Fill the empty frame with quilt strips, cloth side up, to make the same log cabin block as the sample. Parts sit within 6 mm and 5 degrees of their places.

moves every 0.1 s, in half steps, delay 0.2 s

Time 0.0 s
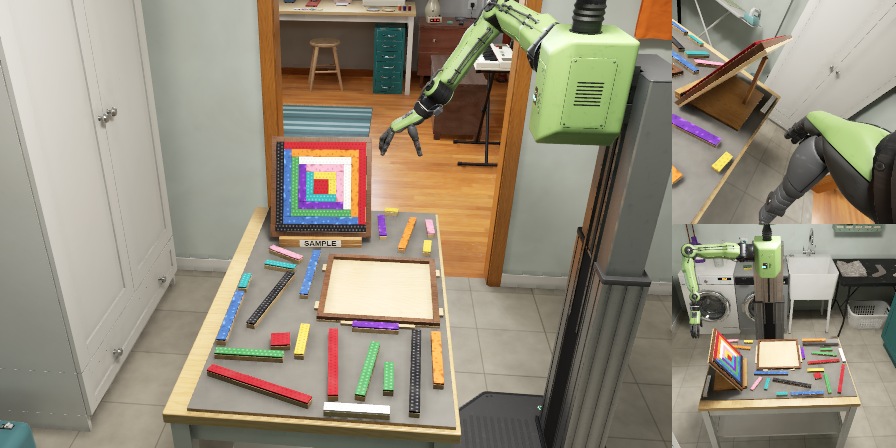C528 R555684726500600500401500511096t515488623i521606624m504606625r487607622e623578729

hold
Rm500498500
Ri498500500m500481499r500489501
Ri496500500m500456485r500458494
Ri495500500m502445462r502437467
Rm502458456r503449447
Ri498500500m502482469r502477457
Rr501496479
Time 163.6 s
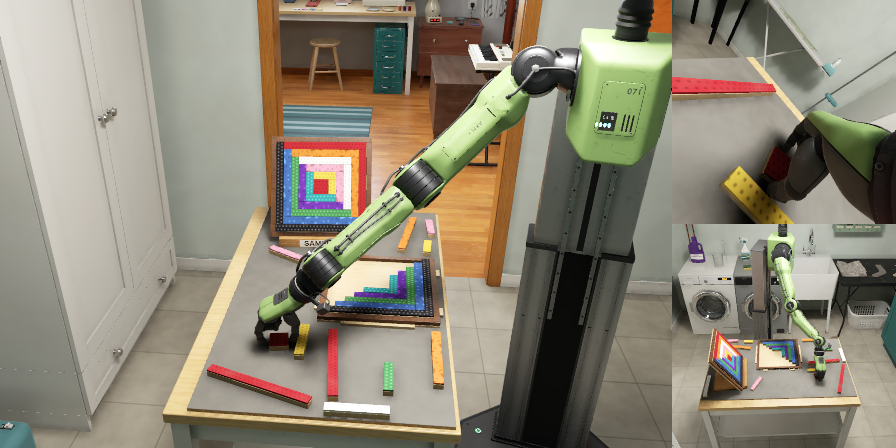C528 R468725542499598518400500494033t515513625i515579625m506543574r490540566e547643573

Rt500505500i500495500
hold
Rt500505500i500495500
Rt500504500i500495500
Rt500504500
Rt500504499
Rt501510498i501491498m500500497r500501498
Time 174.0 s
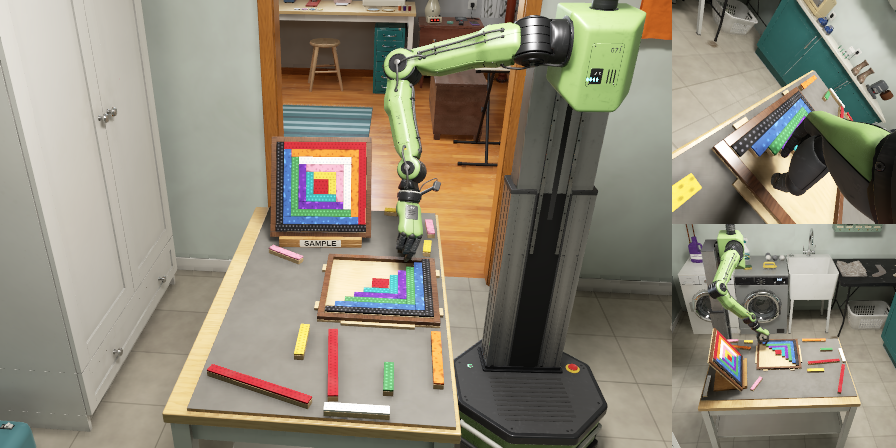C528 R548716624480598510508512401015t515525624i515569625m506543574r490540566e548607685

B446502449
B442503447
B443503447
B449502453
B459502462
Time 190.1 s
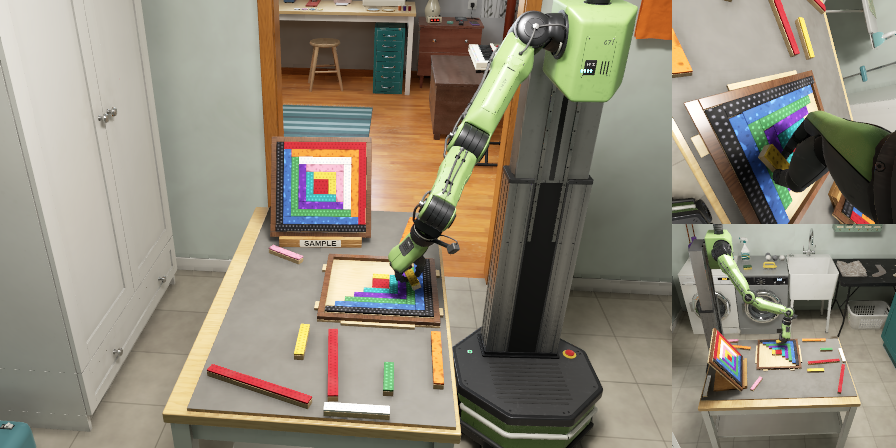C528 R549714590525584547409537482007t515532624i515563625m506545563r490543556e587645638

B507500490
B517500474
B529499456
R498504497 B537498444
B541498439
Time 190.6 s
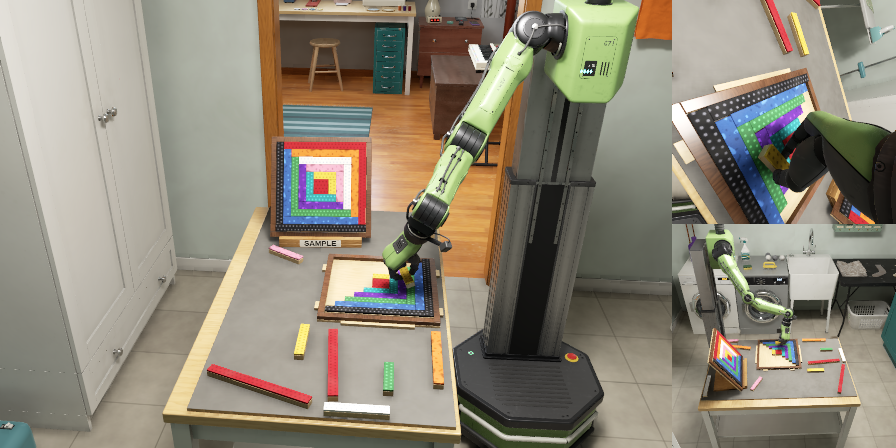C528 R544714592527585545408537486007t515532624i515563625m506545563r490543556e585645638

R497502499 B541498440
B536498446
B528499458
B516499476
R506496501
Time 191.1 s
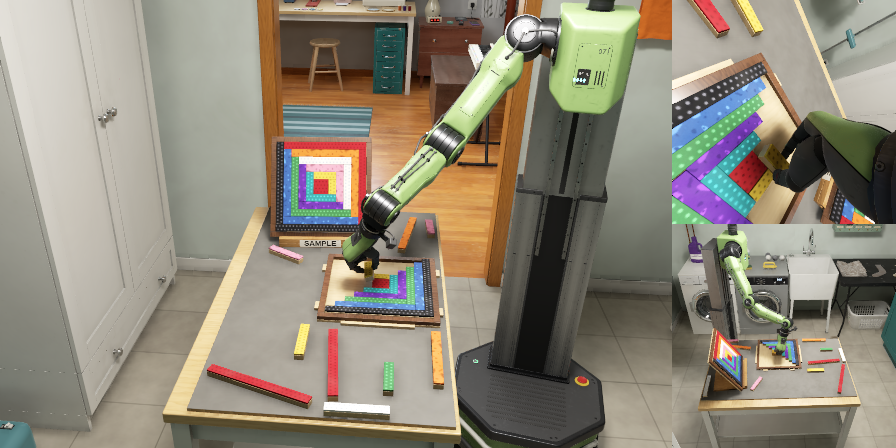C528 R520715601537584539407537507007t515532624i515563625m506545563r490543556e572645638

R506496501
hold
hold
hold
hold
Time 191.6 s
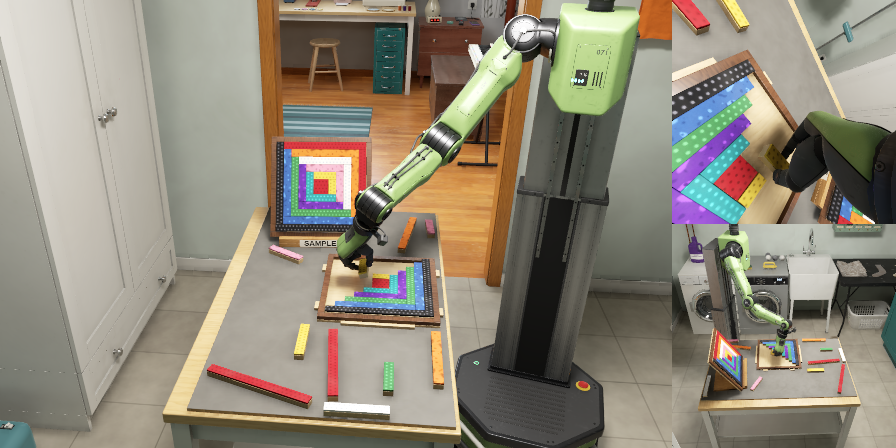C528 R519714603538585537408537509007t515532624i515563625m506545563r490543556e569645638

hold
hold
R502510506496502505500
R501522509496502508500
R502530506497502502500
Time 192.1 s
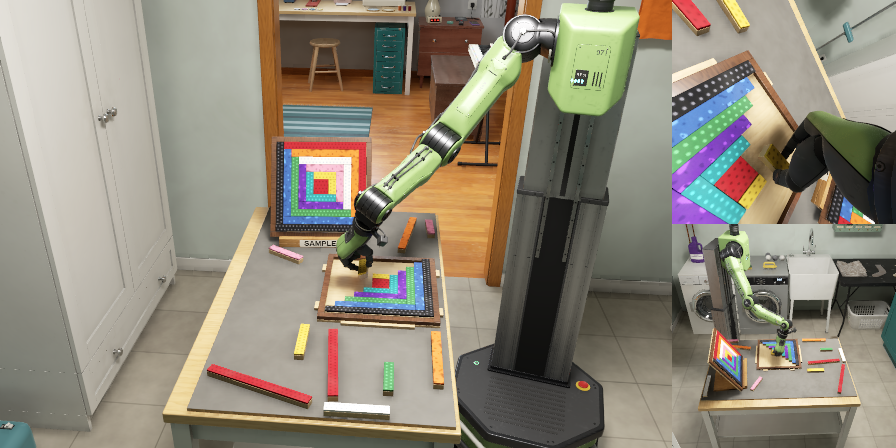C528 R518715603538585537407537509007t515532624i515563625m506545563r490543556e569645638

R503532498498500497500
R508524494498500497500
R513510494499500498500
R513504491501500497500
R509500489
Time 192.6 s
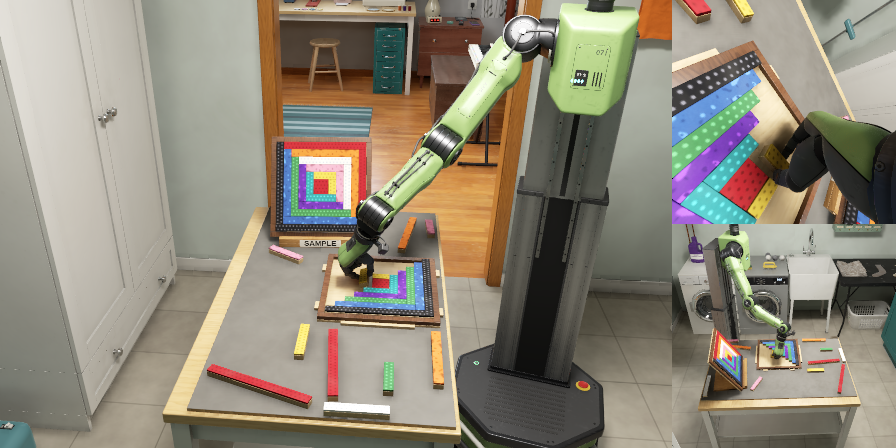C528 R519722603537586535407536509007t515532624i515563625m506545563r490543556e570646638

R504500488499500496500
R499500488
hold
R500500500
R499500503500500500500
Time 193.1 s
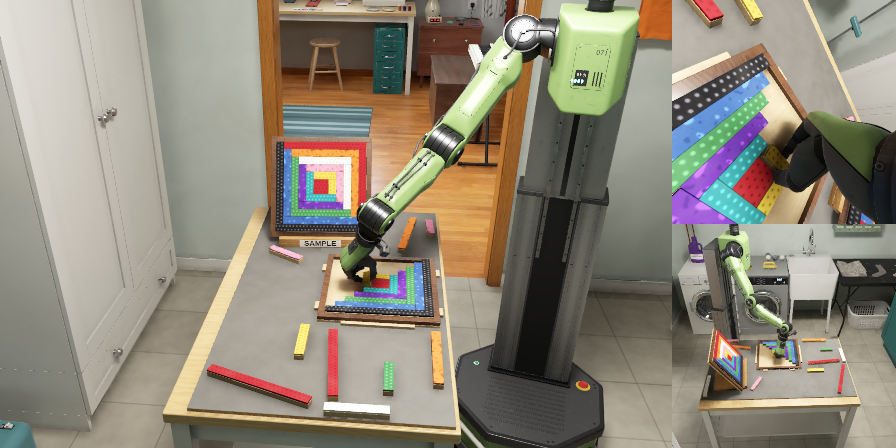C528 R521722601540585534409539509007t515532624i515563625m506545563r490543556e571645635

R498500501
hold
hold
Rt502512497i502488496
Rt501504499i501496499
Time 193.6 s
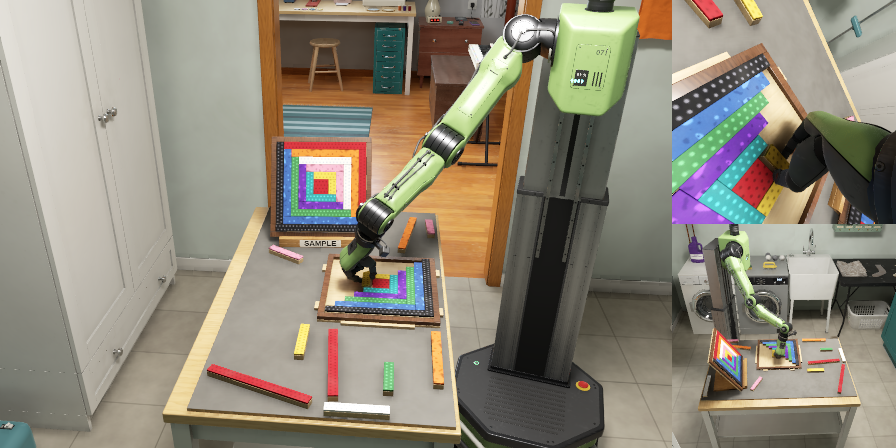C528 R521722601540585534409540509007t515532624i515563625m506545563r490543556e571644634

Rt500499500i500501500
Rt500498500i500502500
Rt500497500i500503500
Rt500497500i500503500
hold
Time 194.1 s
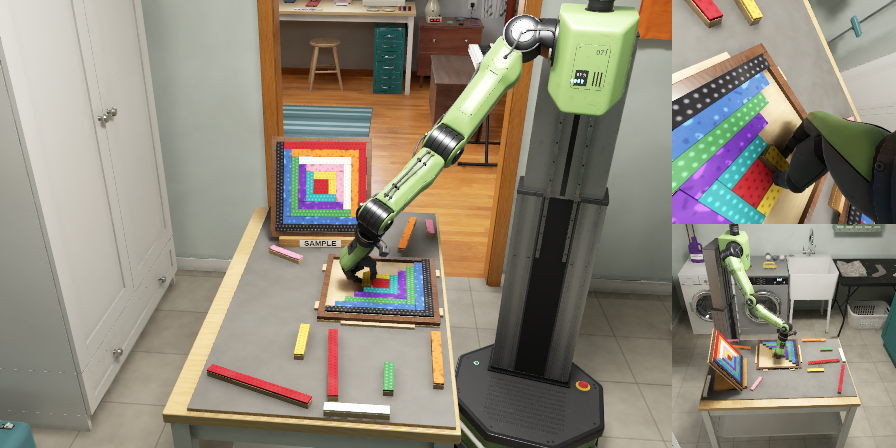C528 R521722601540585534409540509010t515529624i515565625m506545563r490543556e571644634

Rt500497500m500499505r500498504
R500498500i500501500m500499506r500499505
R502484499501500502500m500500506r500499505
R503468505504502502500m500500503r500499505
R514460532507510510500m500500502r500499505
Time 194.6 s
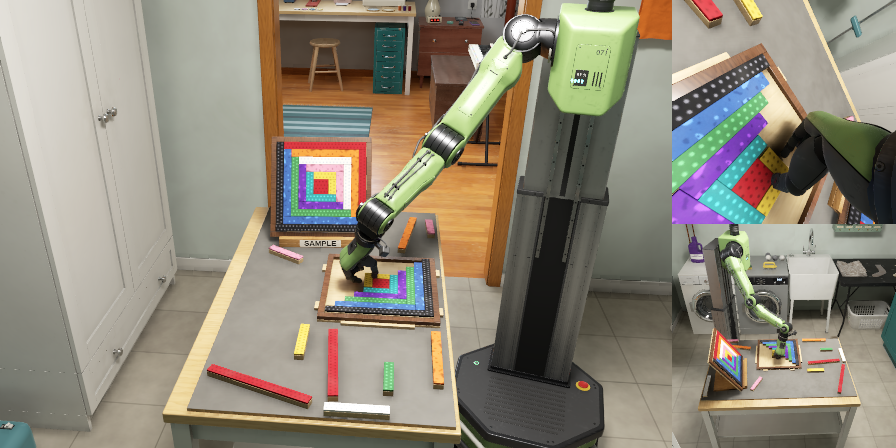C528 R521722601540585534409539509015t515526624i515569625m506544567r490542560e571644634

R526458562509520518500t500499500m500500502r500499504
R538464583508522523500m500500502
R545468590505520526500m500500502
R555470598500516529500m500500502
R562470605497512531500m500500502
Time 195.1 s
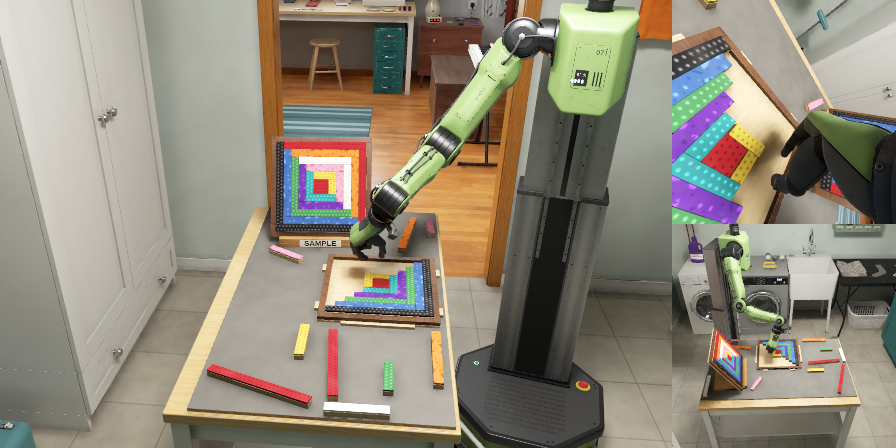C528 R527712614532588535406524524016t515525624i515569625m506543571r490540566e573652652

R568472611494508530500m500500502
R572472613490506528500m500500502
R574470612488504522500
R573468607489502517500
R572468601491502511500
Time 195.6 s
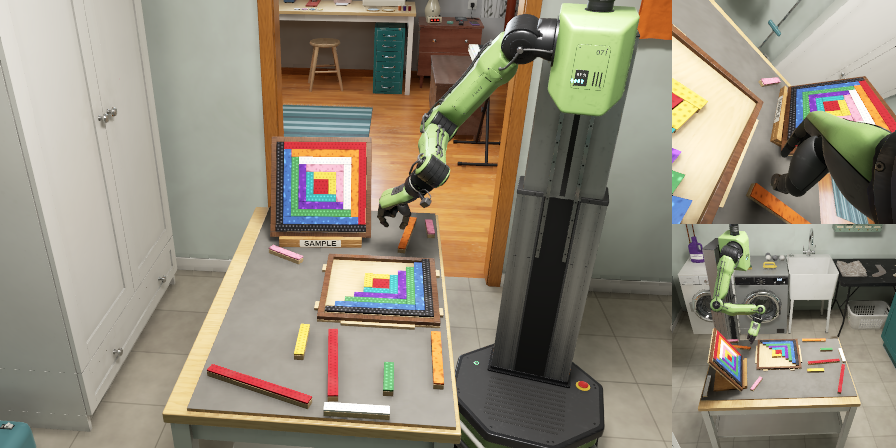C528 R542704640510596527405501531016t515525624i515569625m506543573r490540566e577651692

R567468595493502507500
R553474573497502502500
R536484548
R518494524500502500500
hold
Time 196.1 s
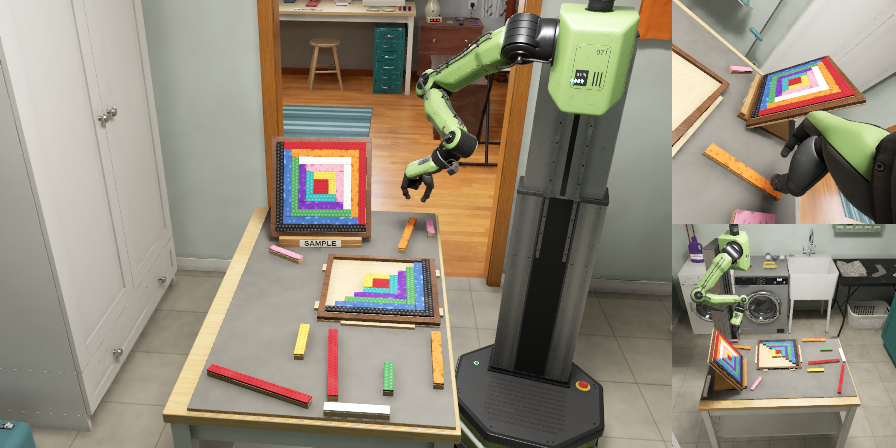C528 R561695667501598519406494533016t515525624i515569625m506543574r490540566e576631720

R502500499
hold
B499500501
B493500508
B480500521
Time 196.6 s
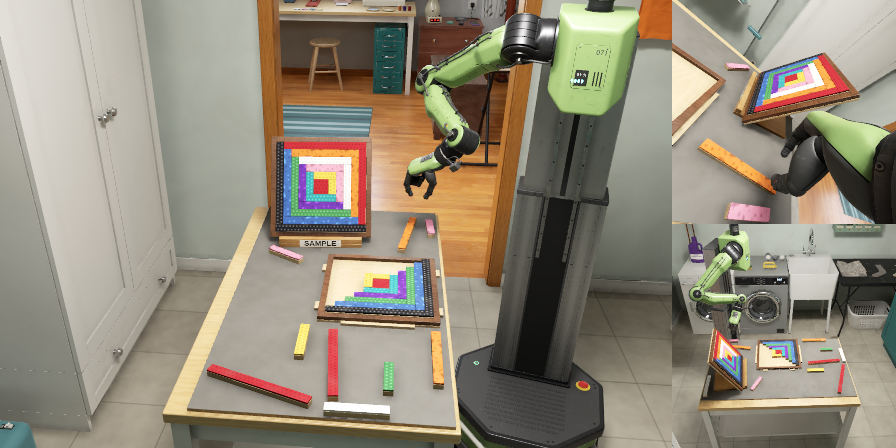C528 R562695669501598519406494533016t515525624i515569625m506543574r490540566e576628722

B465499533
B453499540
R504498509 B446499547
B445498552
B449499551
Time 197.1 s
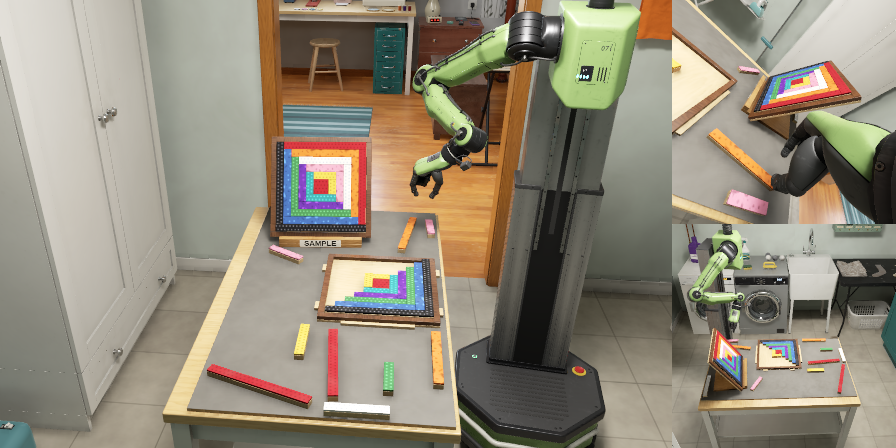C528 R567695671498598520402494521016t515525624i515569625m506543574r490540566e575628725

R497502492 B457499542
R498502494 B469500531
B484501516
R502502499
hold
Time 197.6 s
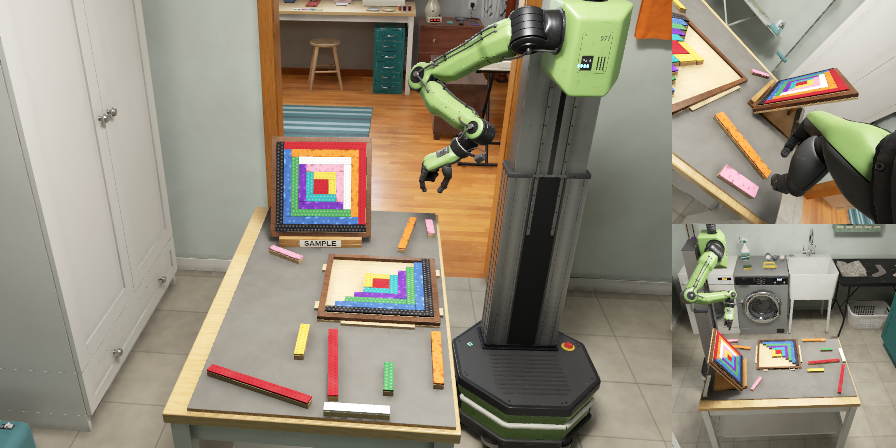C528 R574695678495598518400494504016t515525624i515569625m506543574r490540566e572628732

hold
hold
hold
hold
hold
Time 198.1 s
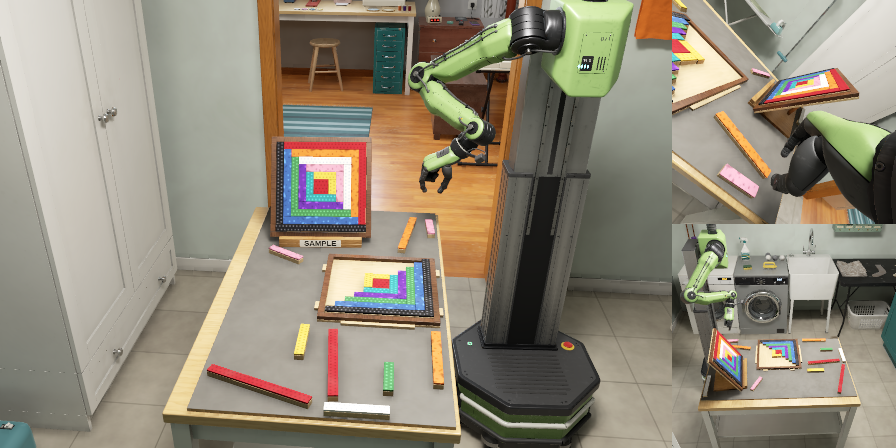C528 R574695678495598519400494505016t515525624i515569625m506543574r490540566e572628733

R501500497
hold
R500500500500500500500 B500500500
R501504502
R501518502e500518500
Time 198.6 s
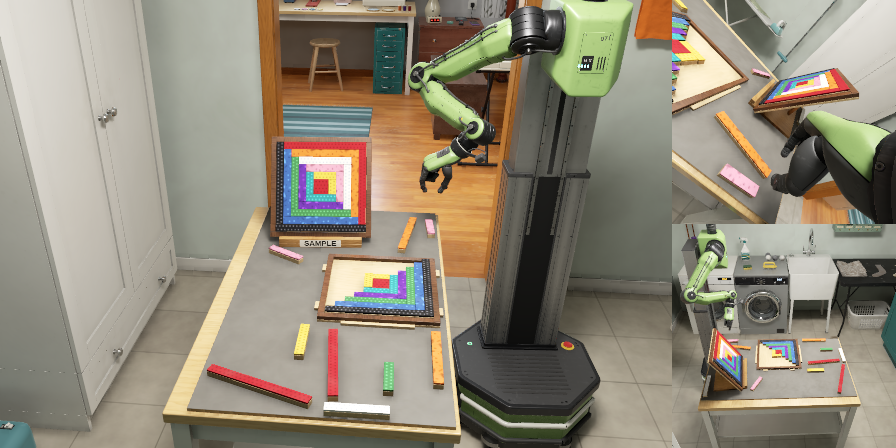C528 R574695678495598519400494504016t515525624i515569625m506543574r490540566e572628733

R500534500e499536498
R502546499e500546500
R502552499e504548502
R502552499e504548502
R502548499e503546501
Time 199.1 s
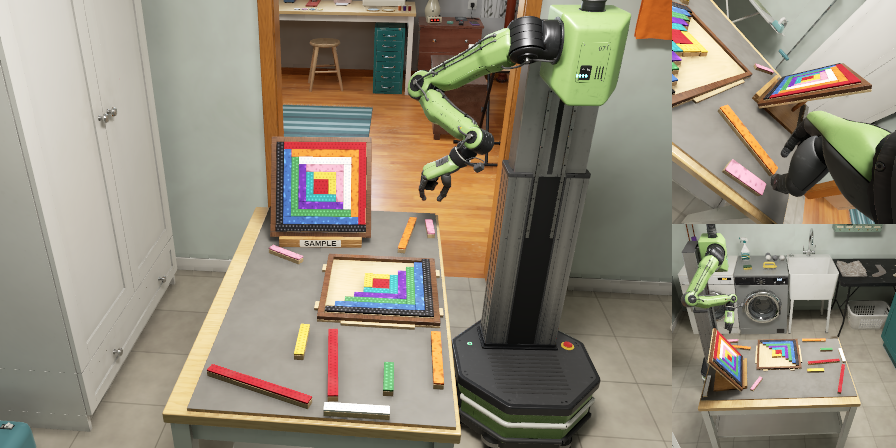C528 R574703678496598519400495504016t515525624i515569625m506543574r490540566e572635733

R503546501e501544502
R503538501e497540499
R500524500e494530499
R500508500
hold
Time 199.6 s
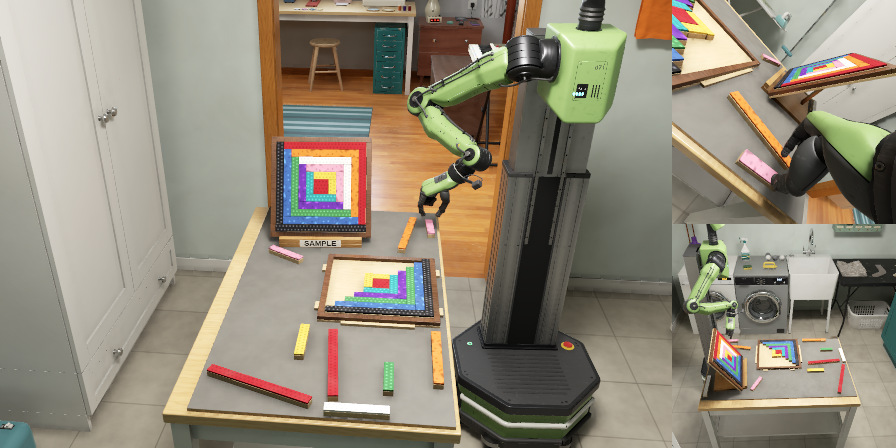C528 R574715678496598519400495504016t515525624i515569625m506543574r490540566e572647733

hold
hold
R499518496501500497500
R500534493498500494500
R499534496498500494500
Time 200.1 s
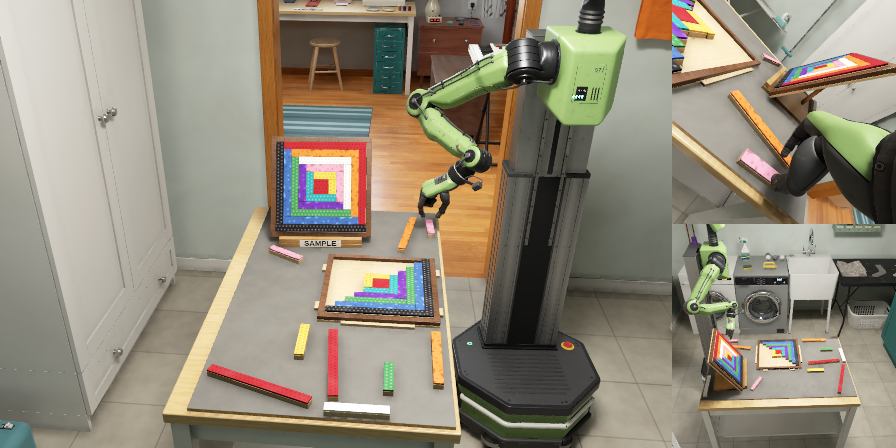C528 R574716678496598519400495504016t515525624i515569625m506543574r490540566e572649733

R502528499501500494500
R500522500
R500516500501500497500
hold
R500502500
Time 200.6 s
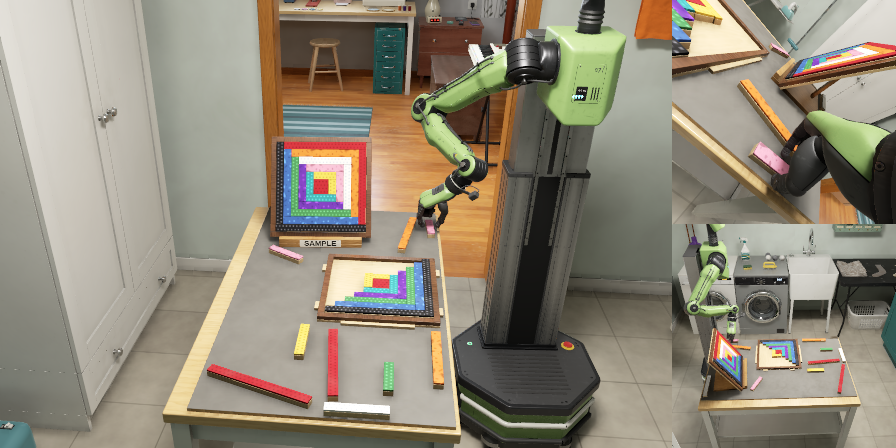C528 R574724677501598519400500505016t515525624i515569625m506543574r490540566e576653734

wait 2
Rt500503500i500496500
Rt500504500i500495500
Ri500495500
Rt500503500i500495500
Rt500503500i500495500
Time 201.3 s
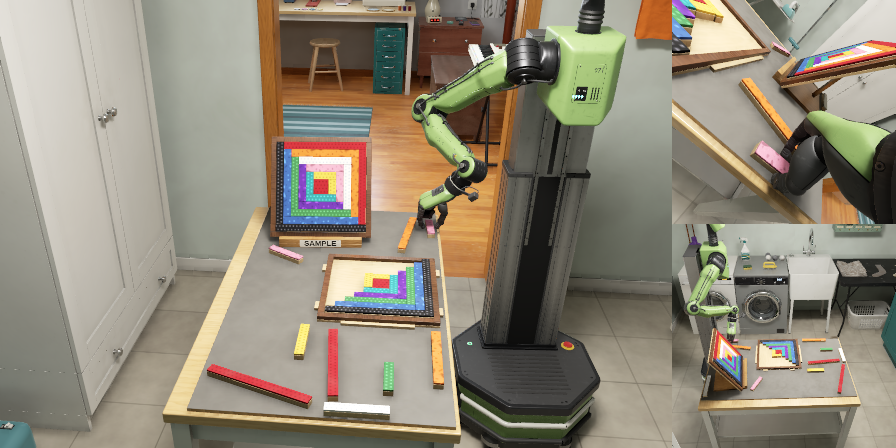C528 R574725677501598519400500504013t515527624i515566625m506543574r490540566e576653734

Ri500494500
Rt500504499i500494498
Rt501511497i502489496m500500497r500500497
R500498500t502517495i503484494
R500484500499500503500m500500497r500500497
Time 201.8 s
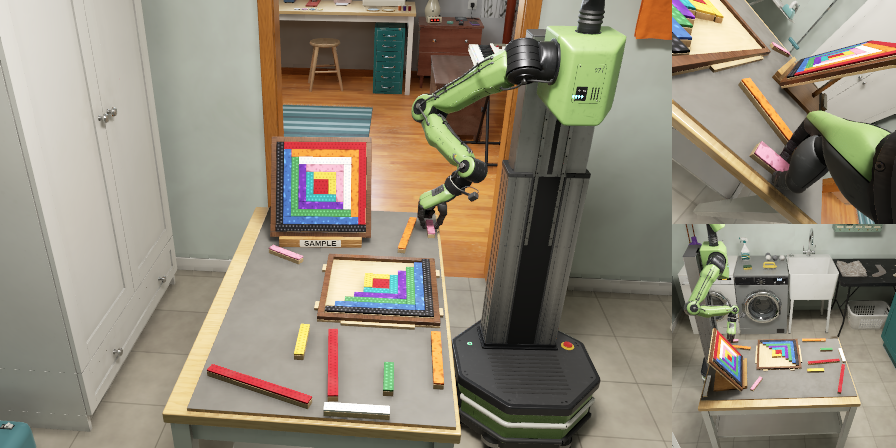C528 R574725677501598519400500504009t515529624i515562626m506543574r490540566e576653734

R498468494499496506500t501517495i502484495m500500497r500500497
R484456465498476508500i502484494m500500497
R464452435499456510500m500500497r500500497
R449458409499442510500
R445468395501436512500t502517495m500500497r500501497
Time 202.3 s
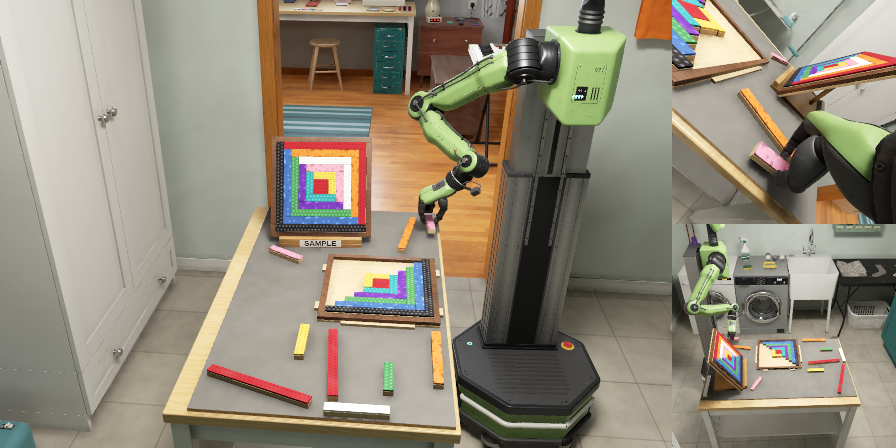C528 R573720676498598518400497501007t515530624i515561625m506544570r490541562e571649731

R443480392502434511500
R440488391502434511500
R437492390501436509500m500500497r500501498
R436496392500438507500
R436500399501440504500
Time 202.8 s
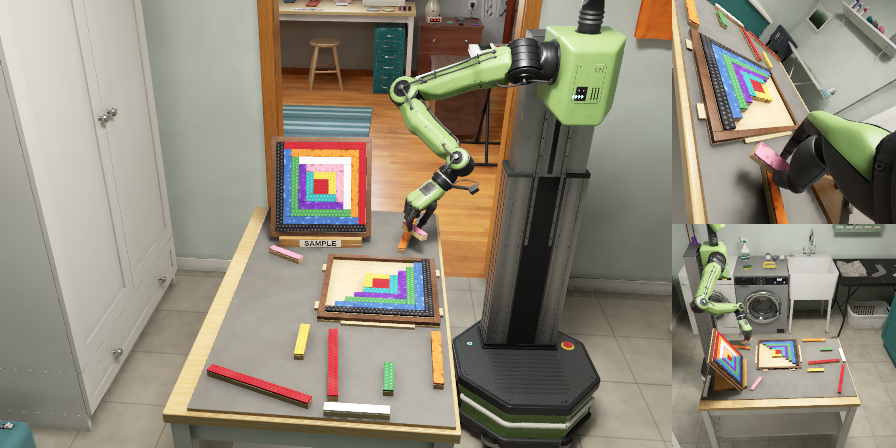C528 R556711646477597511420488441007t515529624i516561625m506544566r490541558e555633714

R438502409501442502500m500501499r500501499
R443508428499448498500
R449512445494454494500
R454516463492458491500
R461516480489464491500
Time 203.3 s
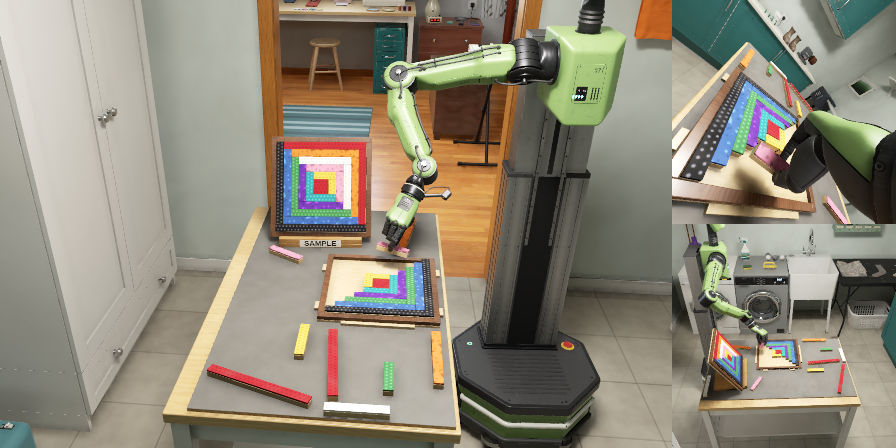C528 R540711623470596499459486410008t515529624i515561625m507544563r490543556e548621701

R472512490490476492500
R482506495492486496500
R492502498496492498500
hold
hold
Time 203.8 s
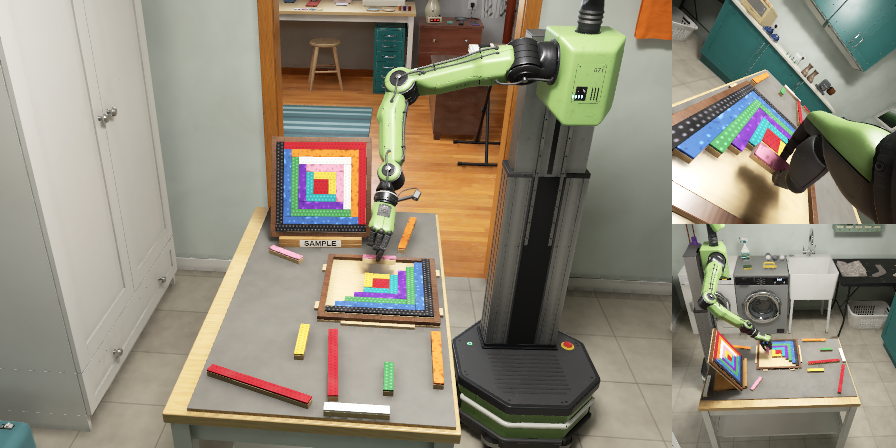C528 R530714615480596483490480403008t515529624i516561625m507545563r490543555e550626703

R496510498494504502500
R496522498489504502500
R500532500489502502500
R502532499489500502500
R503522491491500501500
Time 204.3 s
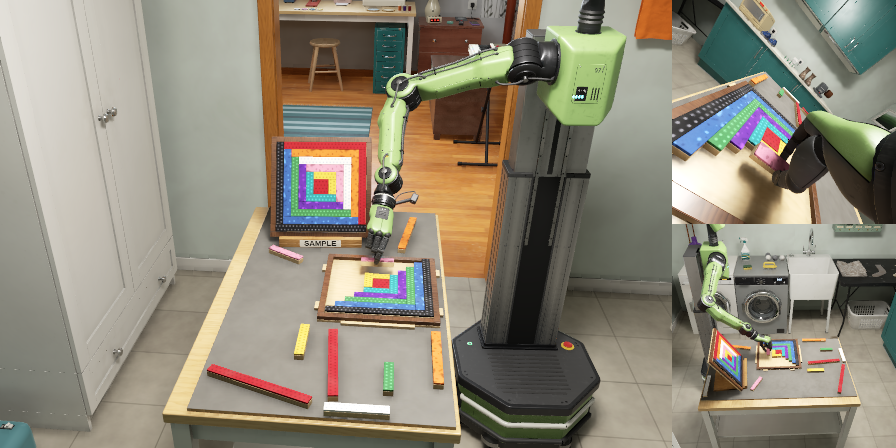C528 R529717615480596478489476404008t515529624i516561625m507545563r490543555e552632705

R505510485493500500500
R507502486496500501500
R509500489
R511500495
R512500497500500500500i503486495
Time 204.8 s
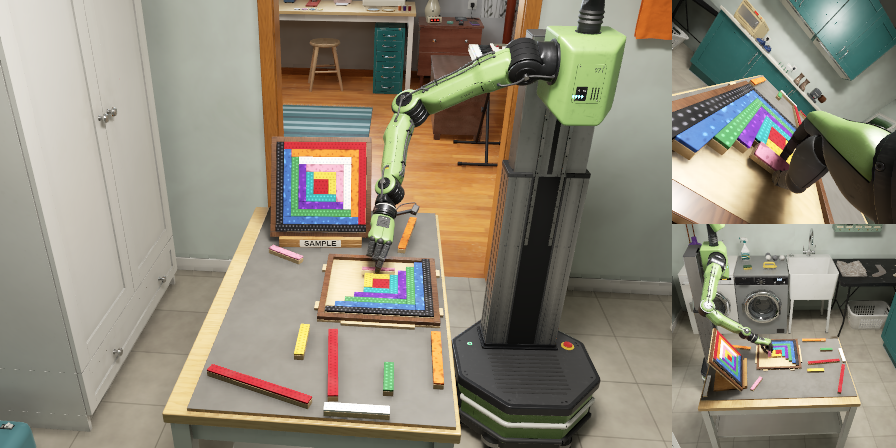C528 R530721612479593471490469406008t515529624i516560625m507545563r490543555e558643707

hold
hold
hold
Rt501514496i501489496
Rt500505499i500496499
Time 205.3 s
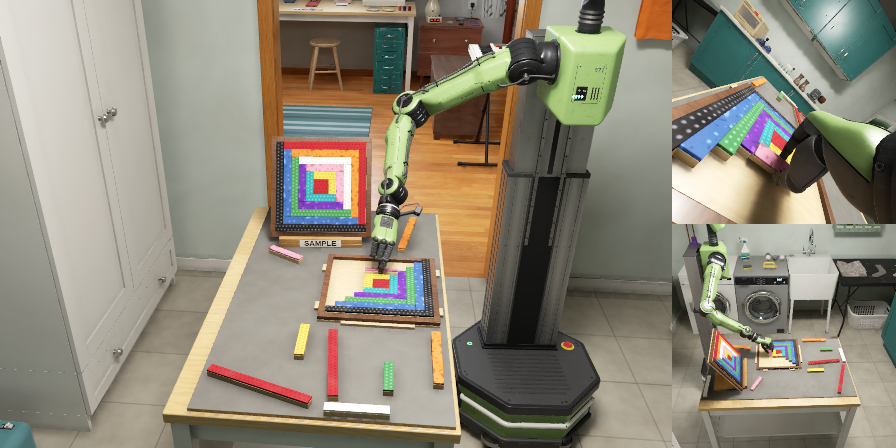C528 R532721611478593471490468406008t515529624i517561625m507545563r490543555e558644708

Rt500499500i500501500
Rt500497500i500502500
Rt500497500i500503500
Rt500496500i500504500
Ri500504500m500500501r500499501
Rt501499500i500504500m500499505r500498505
